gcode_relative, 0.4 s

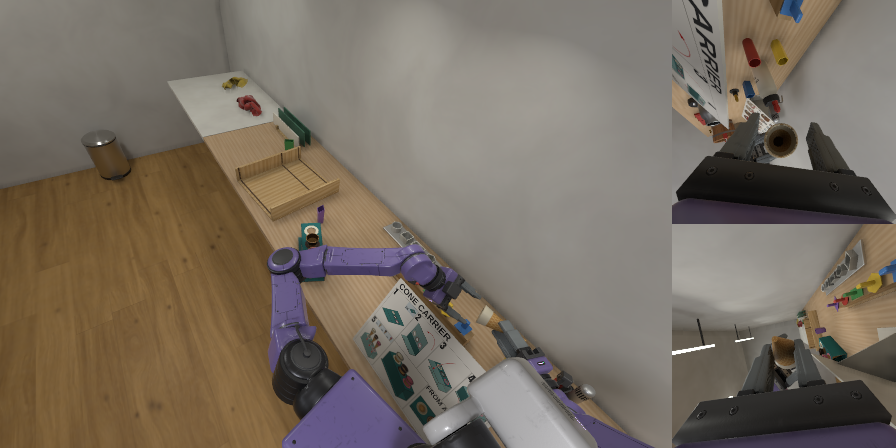R 515 -12 346, 54 84 -6, -5 -4 -100, 30. L 518 83 334, 39 -75 -54, 87 10 49, 66. Base. Camera -75 64 1065, 53 46 -71, 71 -70 7

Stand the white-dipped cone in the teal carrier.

T1 G91 G1 X0.0 Y0.0 Z0.0 A0.0 B0.0 C0.0 S28.4
T2 G91 G1 X3.5 Y-31.7 Z0.5 A0.1 B0.4 C0.5 S61.8
